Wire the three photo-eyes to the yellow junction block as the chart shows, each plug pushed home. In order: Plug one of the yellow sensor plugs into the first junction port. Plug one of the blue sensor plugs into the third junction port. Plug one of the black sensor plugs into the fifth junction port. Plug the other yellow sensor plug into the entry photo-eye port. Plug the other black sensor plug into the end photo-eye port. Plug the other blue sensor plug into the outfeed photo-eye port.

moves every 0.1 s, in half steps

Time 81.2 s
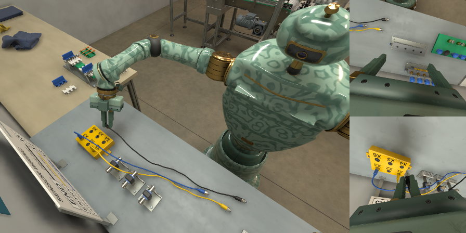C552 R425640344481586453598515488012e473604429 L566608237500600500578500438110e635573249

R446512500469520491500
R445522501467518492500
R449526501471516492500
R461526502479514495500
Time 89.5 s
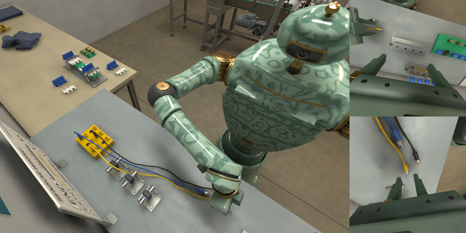C552 R537654273525596484557499582031e485597342 L566608237501600500578500438110e635573249

R501498502
hold
hold
R498512501
R498528501500498500500
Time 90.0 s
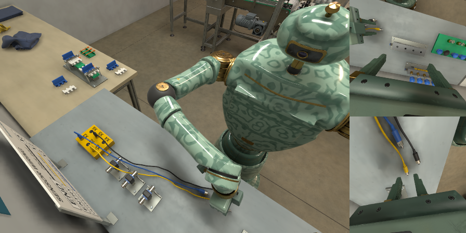C552 R537656273525596484557499582031e485598342 L567608237500600500578500438110e635573249

R497538499500496500500
R496542500
R498540501498498501500
R501532502
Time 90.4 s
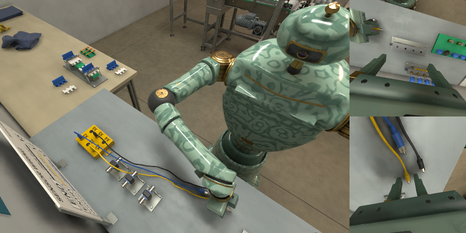C552 R537665273525596484555500584031e485604342 L566608237501600500578500438110e635573249

R501520502
R501510502
R501504502
R500506500502500499500
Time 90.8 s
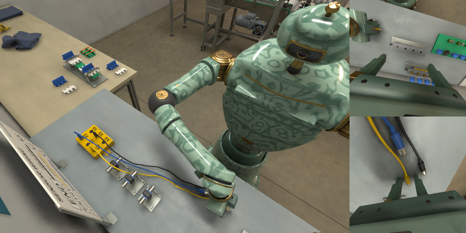C552 R537666273525596484555500584031e485606342 L567608237500600500578500438110e635572249

hold
hold
R501506502500500500469
hold
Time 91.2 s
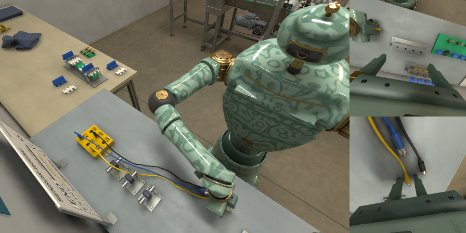C552 R536667272524595483555501584015e485606342 L566608237500600500578500438110e635573249

hold
hold
R503502505502502499500
R496486509502508499500
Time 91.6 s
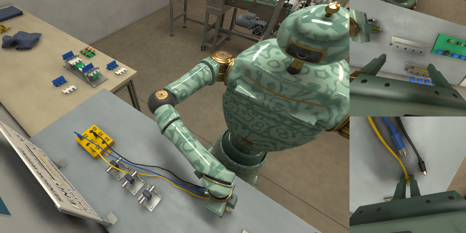C552 R536666273524596483556500583012e485606342 L566608237501600500578500438110e635573249

R488466515502516499500
R479444520502526499500
R472438523501532502500
R468448525501536502500
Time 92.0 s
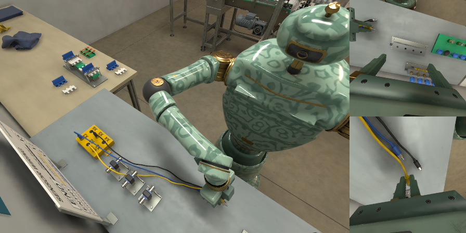C552 R531655277520596479572500570012e481597348 L566608237500600500578500438110e635573249

R466460526500536500500
R465470524500536500500
R465478524500536500500
R465486524500536500500
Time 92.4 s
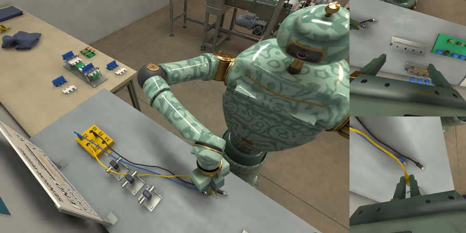C552 R524649283515595474588500547012e477590356 L566608237500600500578500438110e635573249

R465490524501536502500
R465492524501536502500
R467494523500536500500
R465498524500536500500e496478527
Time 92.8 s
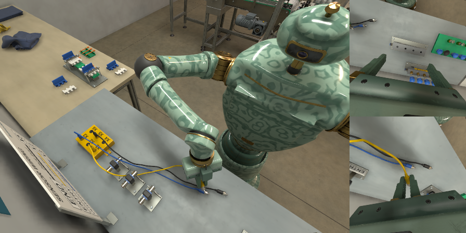C552 R516648288507595471598499521012e475586363 L566608237500600500578500438110e635573249

R465498524501536502500
R465498524501536502500
R465498524500538500500
R463500525500538500500
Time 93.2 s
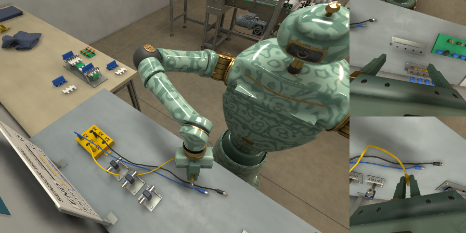C552 R508648293499595470600499493012e473582370 L566608237500600500578500438110e635572249

R463498525501536502500
R464498523501536502500
R463500521500536500500
R460502518500536500500
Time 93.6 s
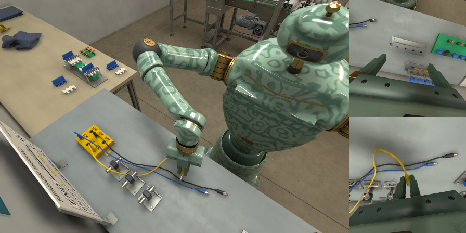C552 R500648298491595472594499466012e473579375 L566608237500600500578500438110e635572249

R457504513501536502500
R453506504501536502500
R451508496501534502500
R457510490500526500500
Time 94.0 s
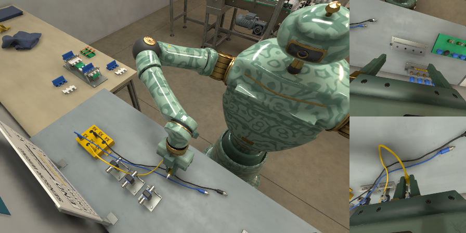C552 R490650298484596476582500443012e473579376 L566608237500600500578500438110e635572249

R469510487500518500500
R480506488498510501500
R489502492498504501500
R496502496500502500500
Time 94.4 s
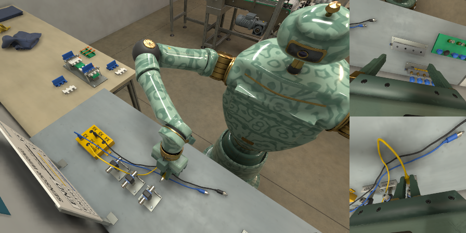C552 R485651296482596476578499438012e473580374 L566608237500600500578500438110e635572249

hold
hold
hold
hold
R492498497497500504500
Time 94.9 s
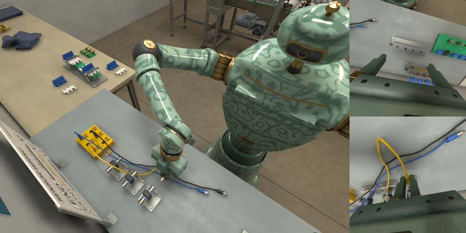C552 R485652295482595477578500437012e473580374 L566608237501600500578500438110e635572249

R485500492494498505500
R487502491494498505500
R489502492493500504500
R492500493
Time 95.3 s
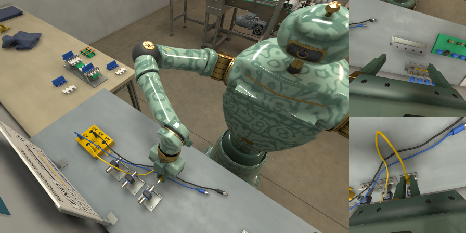C552 R482652293479594472578499438012e472581375 L566608237501600500578500438110e635572249

R493498495
R494498492
R494500492
R494500492
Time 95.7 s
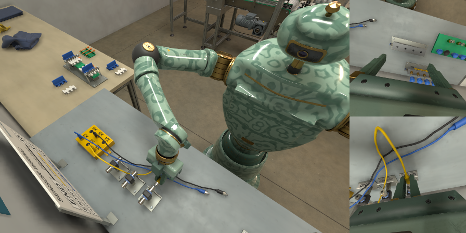C552 R480652292479594472578499438012e472582374 L566608237500600500578500438110e635572249

R494498492
hold
hold
hold
R494498488
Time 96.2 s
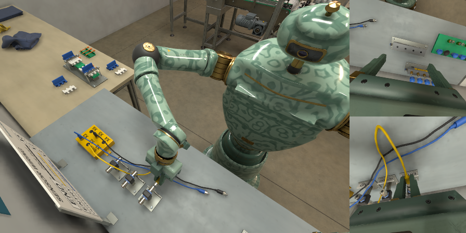C552 R480652292479594473578499438012e472582373 L566608237500600500578500438110e635572249

R488498481496498502500
R487498479
R486498478
hold
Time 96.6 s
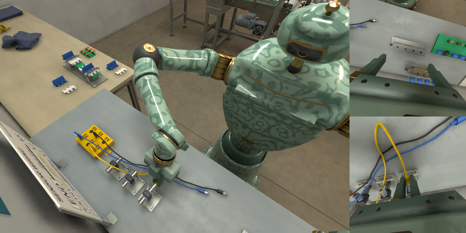C552 R479652290479594473578500438012e473583372 L567607238500600500578500438110e635572249

hold
hold
R488498481
R487498479
R486500478
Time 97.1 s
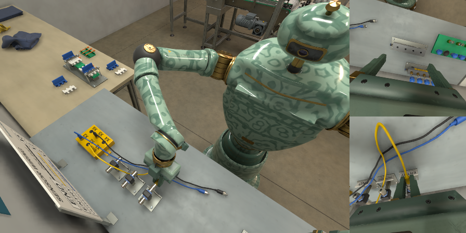C552 R479652290480594474578500438012e473583371 L567607238500600500578500438110e635572249

hold
hold
R493500486
R499498494
R504498498495500503500
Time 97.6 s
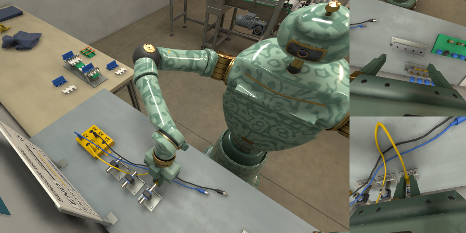C552 R479652290479594473578500438012e472582372 L567608237501600500578500438110e635572249

R505498502
R507498501498498501500
hold
hold
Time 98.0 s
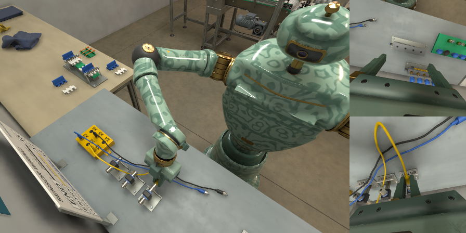C552 R479652290478594472578500438012e472582373 L566608237501600500578500438110e635572249

hold
R505498502500498500519
hold
hold
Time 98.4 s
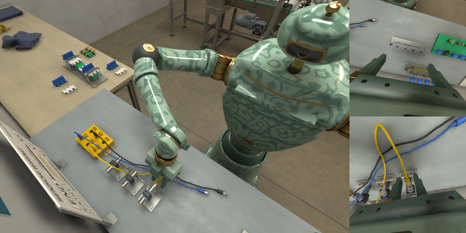C552 R480652291478594472579500438031e472582373 L567608237500600500578500438110e635572249

hold
R504488503
R509468509500498500500
R519448515500490500500
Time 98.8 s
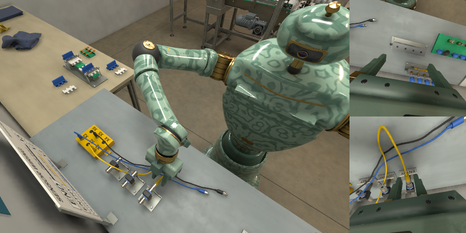C552 R481648292479594472580500440031e473581374 L566608237501600500578500438110e635572249

R530434516502478499500
R537438511502470499500
R539458502502466499500
R539476498502464499500
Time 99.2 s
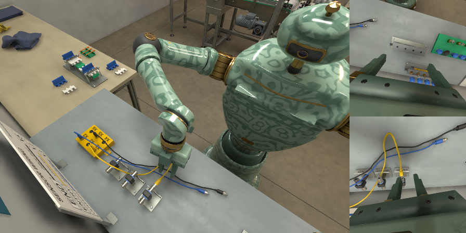C552 R489637293486594469591500459031e473577378 L566608237500600500578500438110e635572249

R538484496502464499500
R538488494500464500500e502500495
R539492494500464500500e503500492
R542494494502464499500
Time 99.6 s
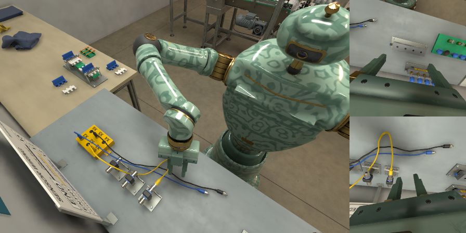C552 R497634292494594466599501485031e473577377 L566608237501600500578500438110e635573249

R542496494502464499500
R539496494502464499500
R540496495502464499500
R540498495500464500500
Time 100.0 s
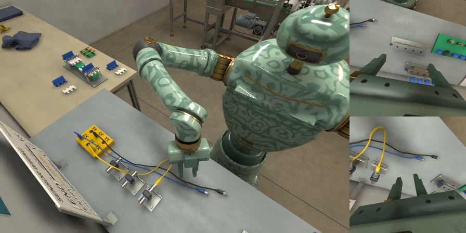C552 R506634290503594467599501513031e474578374 L566608237501600500578500438110e635573249

R542500494500464500500
R542498494502464499500
R540500495502464499500
R539502494500464500500
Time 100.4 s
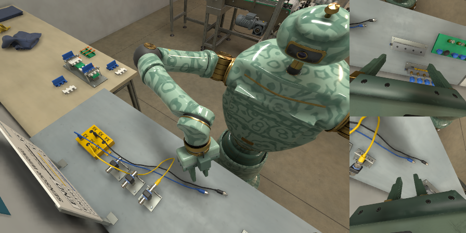C552 R515634289512595470592501539031e474581369 L566608237501600500578500438110e635573249

R540506495500464500500
R538510496502464499500
R536512495502466499500
R536516495502464499500
